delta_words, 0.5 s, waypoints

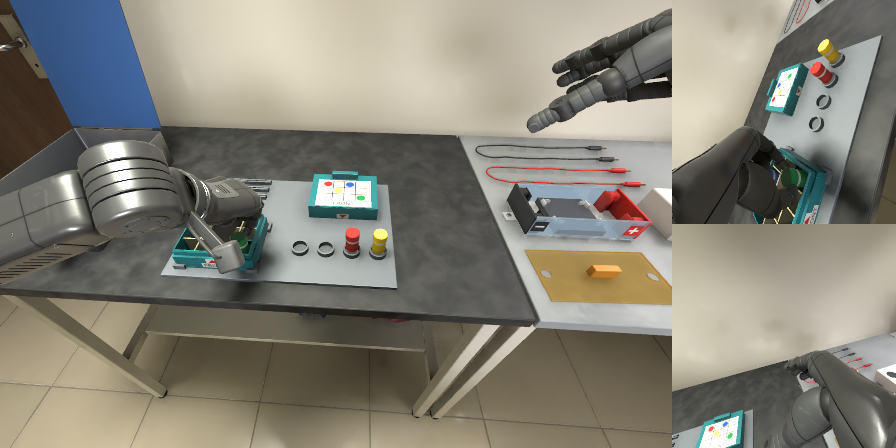R 228 124 313, -55 67 50, 58 -13 81, 96, tips 15 -12 123, 21 106 124, 4 106 125, -13 107 122, -28 104 102. L -160 362 328, -23 95 19, -58 2 -81, 11, tips 15 -28 124, 16 -63 125, 6 -45 62, -10 -42 56, -22 -42 51. Camera 436, 0 71 70, 100 0 0

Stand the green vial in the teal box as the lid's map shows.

R right 0 L left 1 down 8 tipaway 0 close 11t501494498i500506498m500501501r500500500l500500501
